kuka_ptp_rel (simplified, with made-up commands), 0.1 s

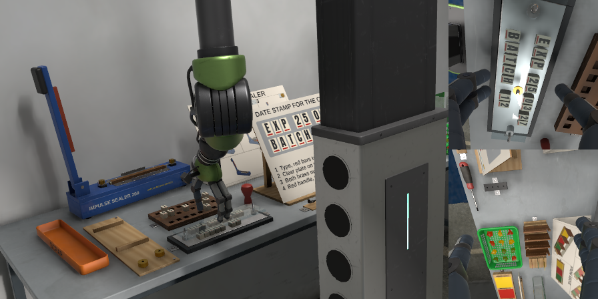R joints 42 64 22 -28 -115 -47, 529 -683 361, 0 0 -100, 100 0 0, 126, tips 0 -75 146, 12 74 147, -12 74 147. L joints -32 -16 91 -32 -46 -126, 366 94 61, 0 0 -100, 100 9 0, 82, tips 0 50 145, 12 -49 147, -12 -49 146. Torso joints 841. Base. Camera -760 778 605, 80 -53 -28, -57 -82 -9

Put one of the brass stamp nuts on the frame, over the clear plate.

R: PTP_REL {A1 0.00, A2 0.18, A3 -0.39, A4 0.04, A5 0.18, A6 0.10}
L: PTP_REL {A1 4.61, A2 -0.45, A3 0.43, A4 -0.07, A5 -0.08, A6 0.34}
L: GRIP(82.2)
